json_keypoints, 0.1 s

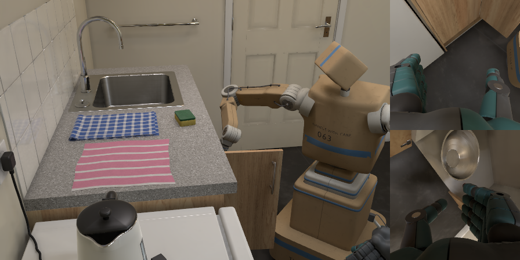R 383 -551 519, 11 -50 -86, 18 -84 51, 37, tips 0 -33 181, 43 29 183, 14 29 183, -14 29 183, -43 29 183. L 643 267 574, 25 -63 -73, -97 -16 -19, 156, tips 0 97 180, 43 -93 183, 14 -93 183, -14 -93 183, -43 -93 183. Camera 1754 442 1550, -72 -55 -43, -61 79 -1
{"right": {"points": [370.0, -492.0, 622.8, 378.1, -527.4, 505.0, 388.0, -575.5, 533.9], "thumb": [0.0, -33.3, 180.7], "index": [42.7, 29.5, 183.4], "middle": [14.2, 29.5, 183.4], "ring": [-14.2, 29.5, 183.4], "little": [-42.7, 29.5, 183.4]}, "left": {"points": [613.7, 342.9, 662.3, 557.9, 253.1, 557.4, 728.8, 280.7, 591.3], "thumb": [0.0, 96.6, 180.2], "index": [42.7, -93.4, 183.4], "middle": [14.2, -93.4, 183.4], "ring": [-14.2, -93.4, 183.4], "little": [-42.7, -93.4, 183.4]}}

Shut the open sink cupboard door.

{"right": {"points": [366.0, -468.4, 669.1, 364.5, -504.4, 551.0, 371.4, -553.6, 579.9], "thumb": [0.0, -33.4, 180.6], "index": [42.7, 29.9, 183.5], "middle": [14.2, 29.9, 183.5], "ring": [-14.2, 29.9, 183.5], "little": [-42.7, 29.4, 183.5]}, "left": {"points": [613.7, 342.8, 662.5, 557.9, 253.0, 557.6, 728.8, 280.6, 591.4]}}
